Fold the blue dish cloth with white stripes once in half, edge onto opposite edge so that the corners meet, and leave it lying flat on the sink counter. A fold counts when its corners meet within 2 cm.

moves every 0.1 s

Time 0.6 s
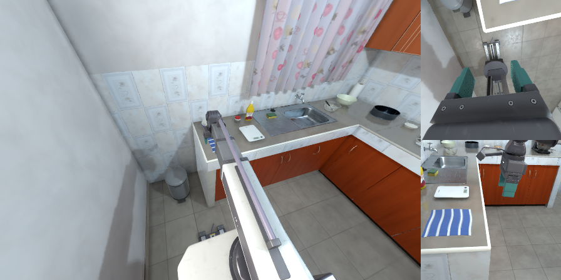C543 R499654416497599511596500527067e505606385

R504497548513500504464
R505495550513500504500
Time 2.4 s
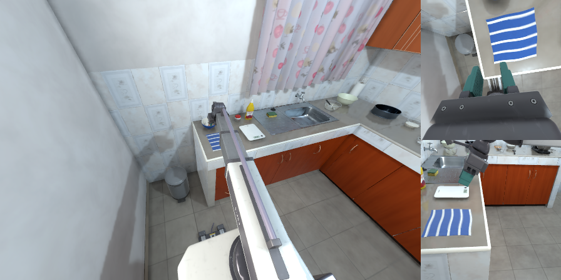C543 R503649454488589544597500525036e512606408

R500526500e500523501
R500529500e499524503
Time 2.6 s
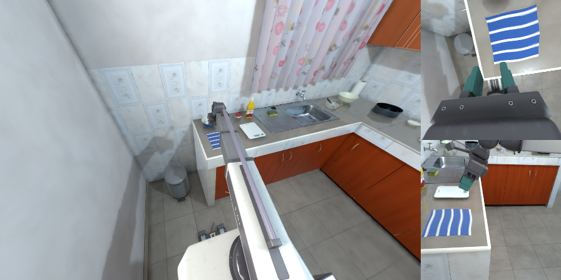C543 R503649454488589543597500525036e512606408

R500530500e499524503
R500529500e500523501
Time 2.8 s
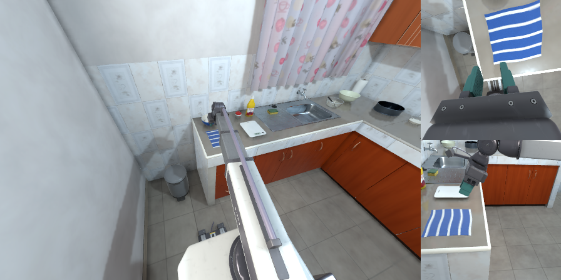C543 R503649454489590543597500525036e511606408

R500529500e500523501
R500528500e500523500
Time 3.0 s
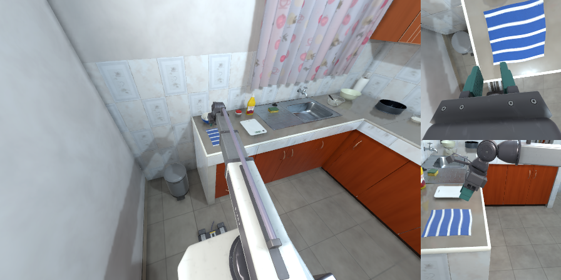C543 R503649454489590542597500525036e511607408

R500529500e500523501
R500529500e500523501
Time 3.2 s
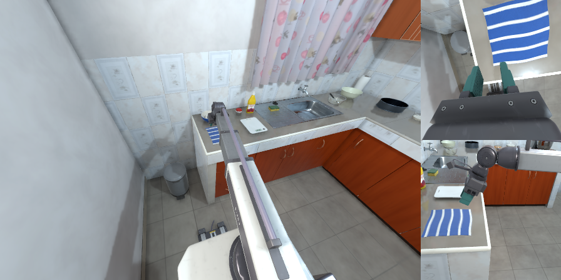C543 R503649454489590542597500525036e511607408

R500529500e500523501
R500529500e500523500
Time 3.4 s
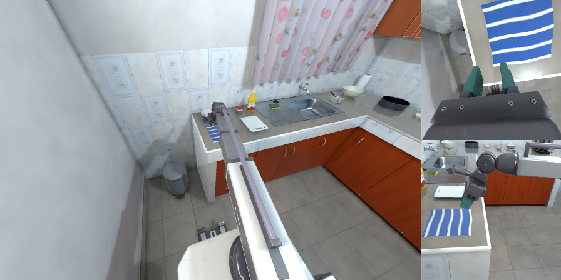C543 R503649454489590542597500525036e511606408

R500529500e500523500
R500528500e500523500
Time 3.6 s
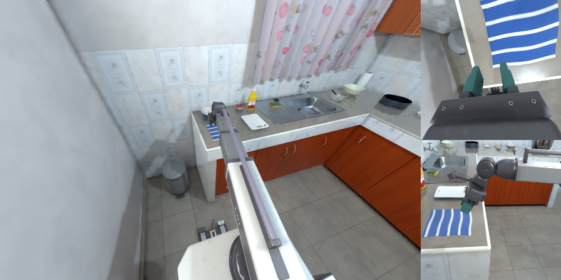C543 R503649454489590542597500525036e511606408

R500528500e500523500
R500529500e500523500
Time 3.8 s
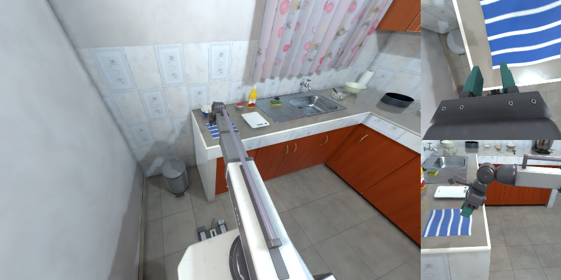C543 R503649454489590542597500525036e511606408

R500528500e500524500
R500528500e500523500
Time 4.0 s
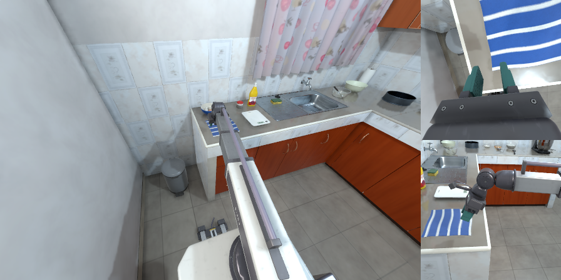C543 R503649454489590542597500525036e511606408

R500528500e500523500
R500528500e500523500
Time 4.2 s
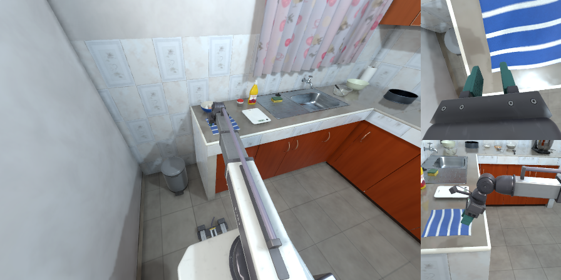C543 R503649454489590543597500525036e511606408

R500529500e500523500
R500529500e500523500
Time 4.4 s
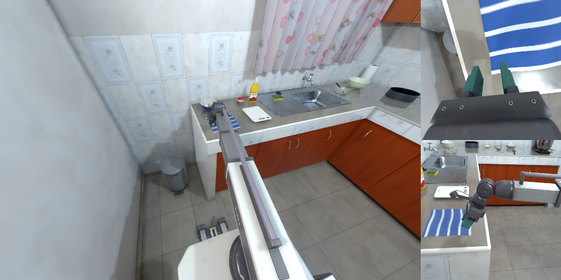C543 R503649454489590543597500525036e511607408

R500527500e500524499
R500523500e501524497
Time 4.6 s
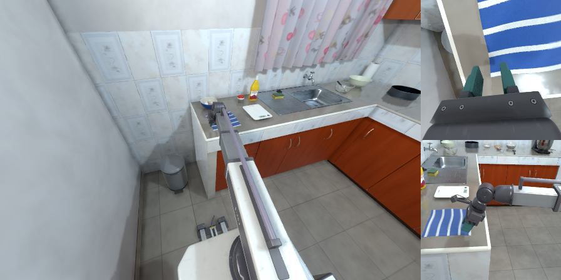C543 R503649454489590543597500525036e511606408

R500518500e501519497
R500511500e500511499
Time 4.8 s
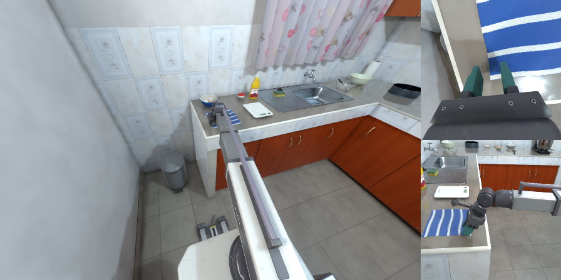C543 R503649454488589544597500525036e512606408

hold
hold
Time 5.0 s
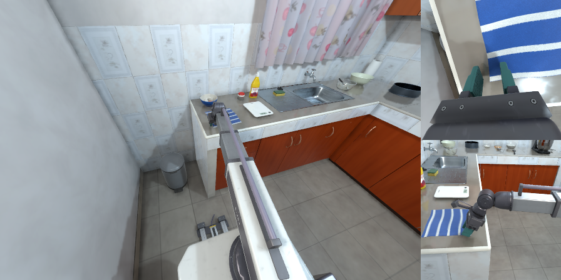C543 R503649454488589544597500525036e512606408

hold
R501503499497499499500
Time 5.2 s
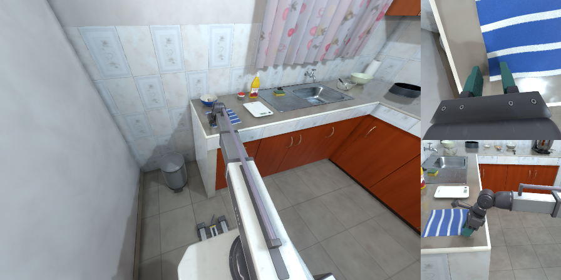C543 R503649454488589544597500525036e512606408

R502505499493498498500
R502506499492498497500
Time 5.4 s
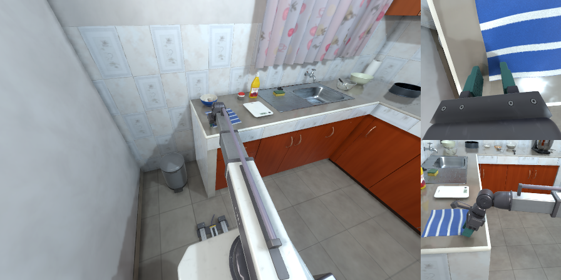C543 R504650454489591540596500527036e512606409

R501505500492499497500
R500504500494500498500
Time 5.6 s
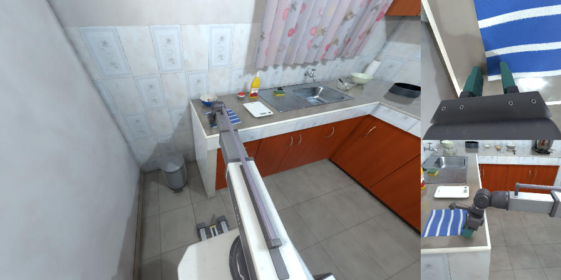C543 R504651453491593534596500528036e511606412

R500503501496500499500
hold
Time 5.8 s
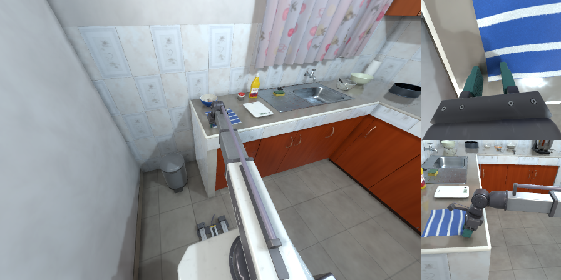C543 R504652454491595532596500527036e511606413

hold
hold
R500501500500500500464
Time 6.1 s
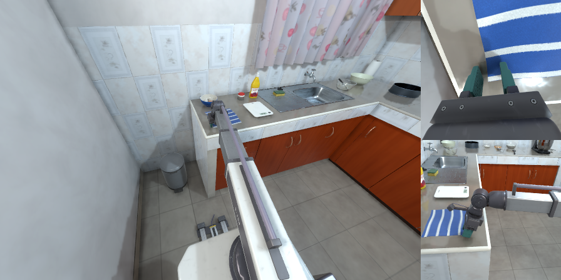C543 R504652454492595531596500528036e511606414

hold
hold
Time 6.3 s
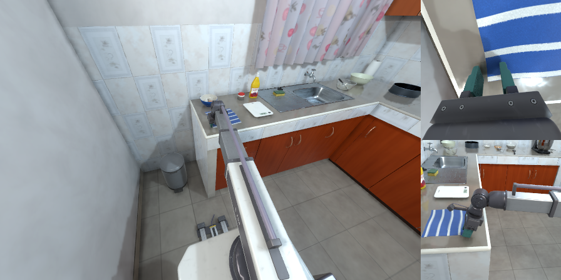C543 R504652454492595531596499528030e511606414

R500501500500500501500
hold
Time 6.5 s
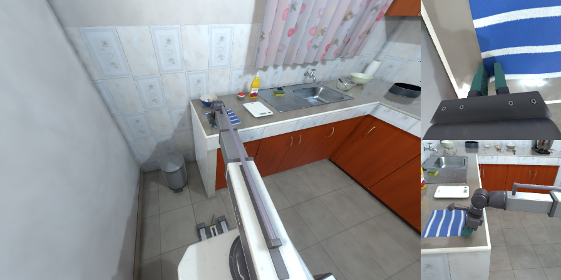C543 R504652454492595531596499528012e511606414

hold
hold
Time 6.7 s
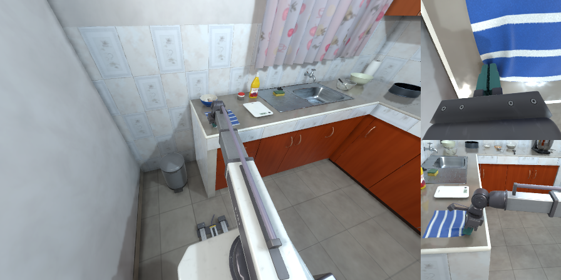C543 R504652454492595531596500528002e511606414

hold
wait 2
R498498501
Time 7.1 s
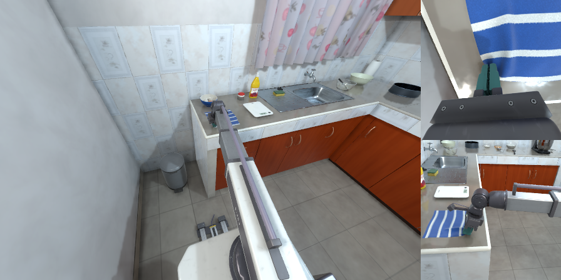C543 R504652454492595531596500528002e511606414

R498492501e499491500
R499484501e500484500
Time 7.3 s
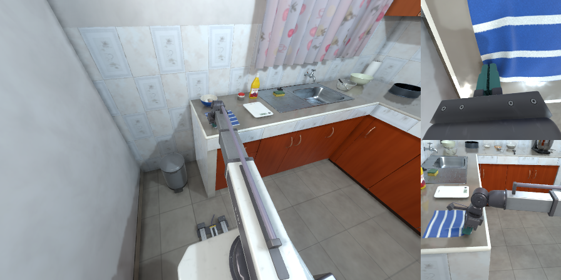C543 R504652453491595531596500528002e511606413

R500480500e500480500
R500483500e500483500
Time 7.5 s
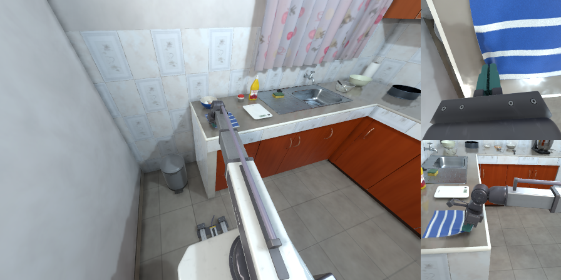C543 R504652454491595531596500528002e511607414

R500491500
hold
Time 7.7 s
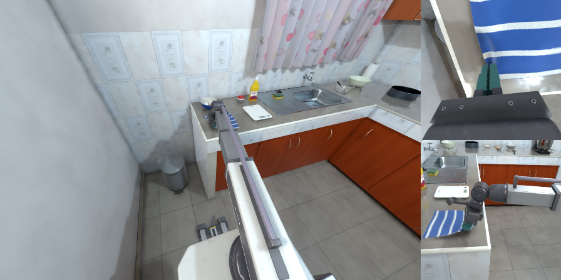C543 R504652454491595531596500528002e511606414

hold
hold
hold
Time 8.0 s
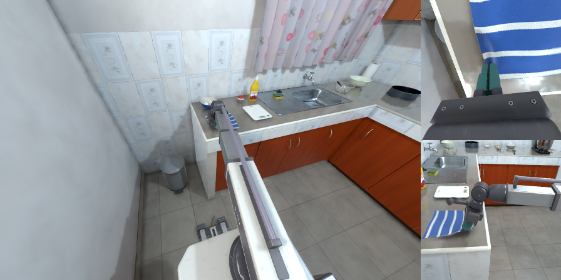C543 R504652454491595531596500528002e511606414

R503497504506500502500
R507493509511500503500
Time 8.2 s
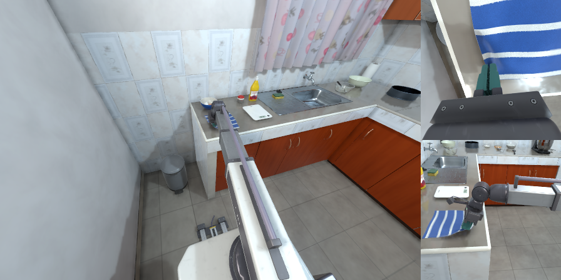C543 R504651455490593536596500528002e511606413

R513492515511501503500
R517494519507501502500
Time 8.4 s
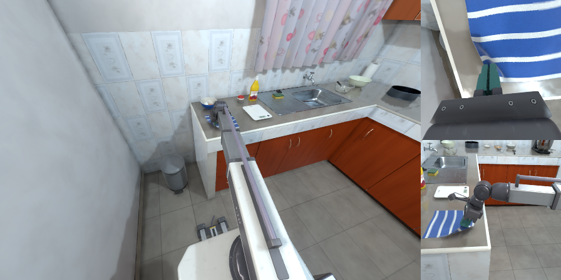C543 R507649458488590542596500527002e514606412

R520497525503501501500
R523499528501502501500
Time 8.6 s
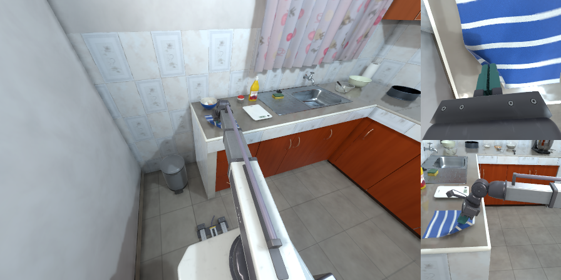C543 R511649461488589543596500527002e518606415

R527501530500502500500
R529502529498502499500
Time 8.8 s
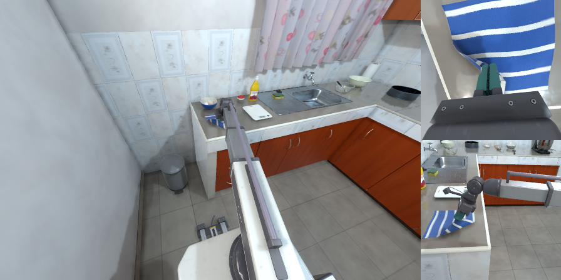C543 R518649469489589543597500525002e522606421

R531502525497501499500
R532502520496501499500
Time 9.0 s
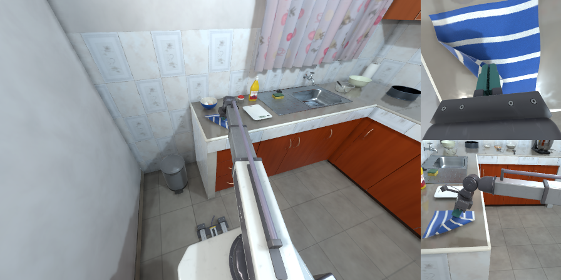C543 R524650474490591541597500524002e528606427

R534503511496502499500
R534503503495502498500
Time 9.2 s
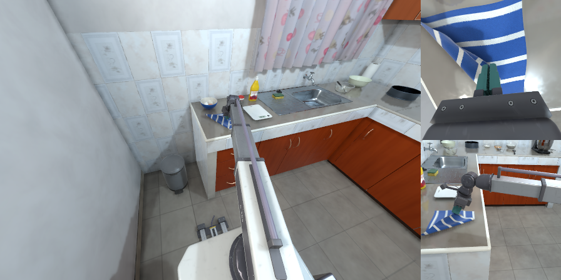C543 R531650476491592538597500523002e533606431

R533503495496502499500
R532502490497502499500
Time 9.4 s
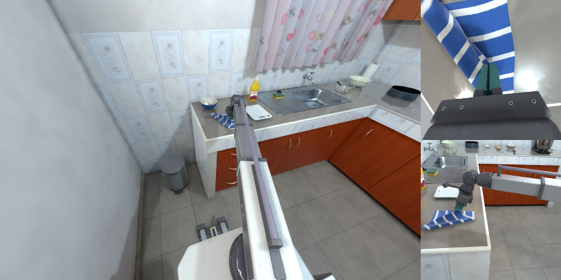C543 R538651474492593536598500522002e539605432

R528502485498501499500
R523501483497501499500
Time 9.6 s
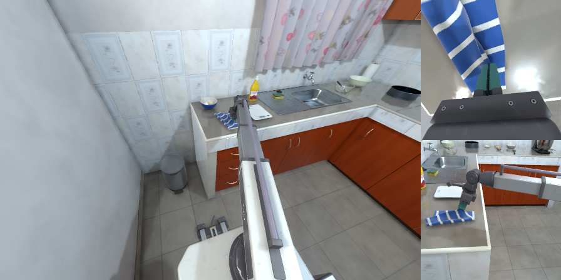C543 R544651471493594535598500521002e544606430

R518501482498502500500
R514500483
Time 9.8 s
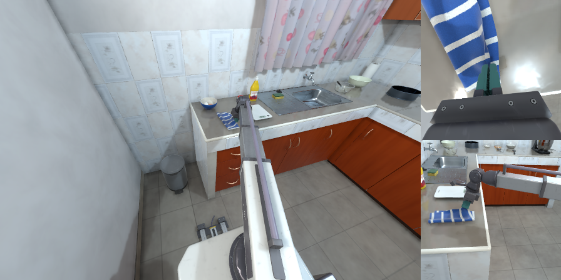C543 R547651467493594534598500520002e547606427

R511500483500502500500
R508500486
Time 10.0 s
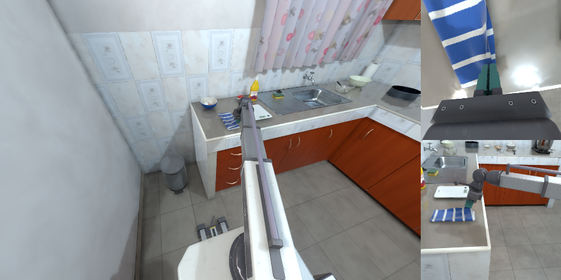C543 R549651464493594534598500518002e549606423

R504500492
hold
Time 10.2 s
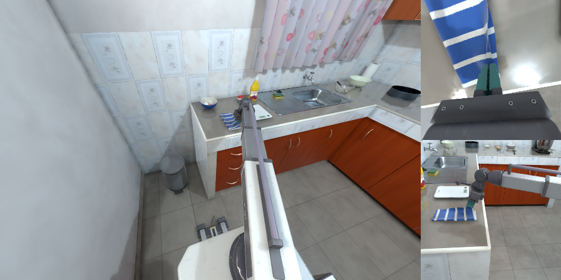C543 R550651462493594534598500518002e549606421

hold
hold
R500503500
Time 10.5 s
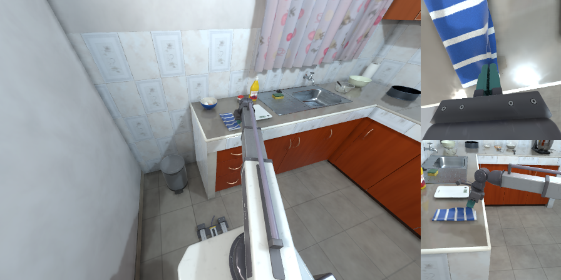C543 R550651462493594534598500518002e549606421

R500509500e499508500
R500515500e499514500
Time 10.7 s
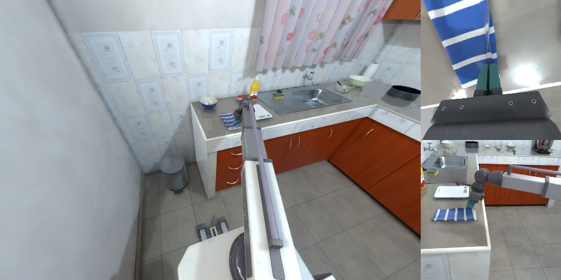C543 R550651462493594534598500518002e549606421

R500516500e499516500
R500511500e499511500
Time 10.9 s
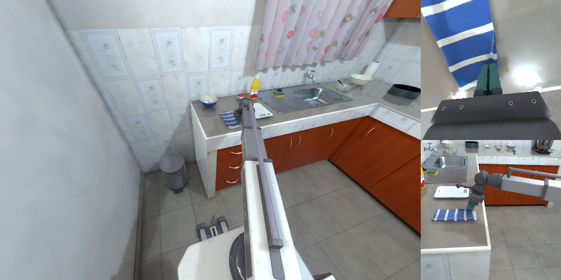C543 R550651462494594534598500518002e549606421

hold
hold
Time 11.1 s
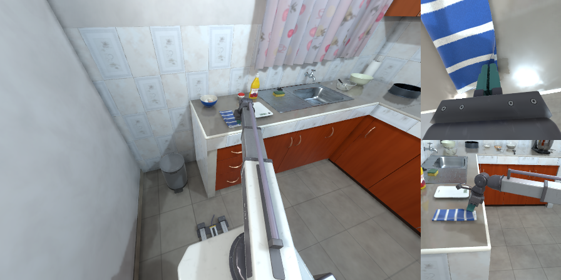C543 R550651462494594534598500518002e549606421

R500499500500500500540
R500500500500500500540
R500500500500500500540
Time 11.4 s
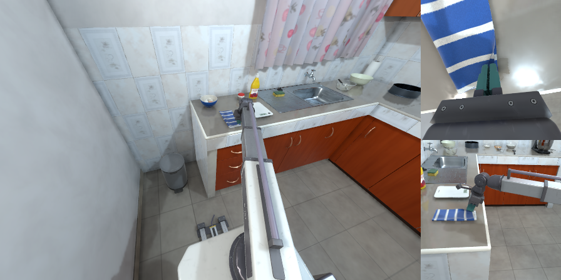C543 R550651462494594534598500518002e549606421

R500500500500500500540
R500500500500500500540
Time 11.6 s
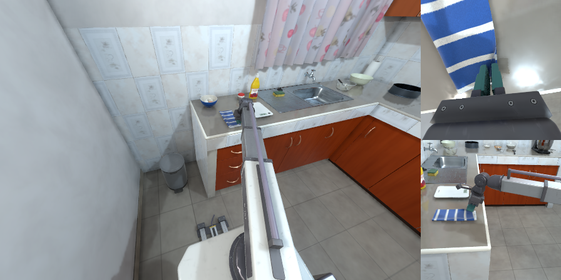C543 R550651462494594534598500518012e549606421

R500500500500500500533
hold
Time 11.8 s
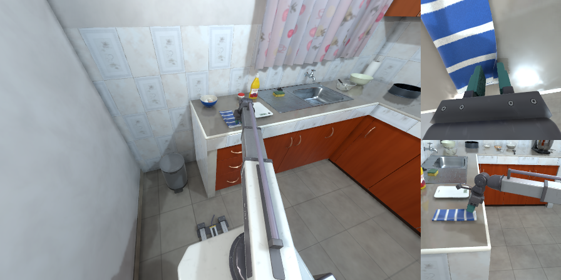C543 R550651462494594534598500518030e549606421

hold
hold
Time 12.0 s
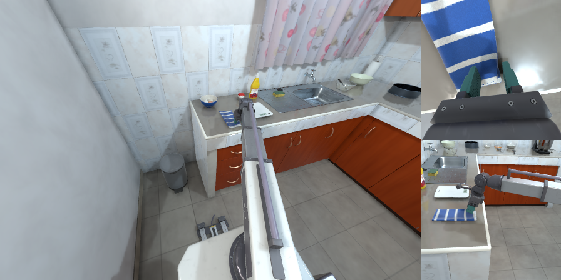C543 R550651462494594534598500518045e549606421

hold
hold
R500498497502500500500
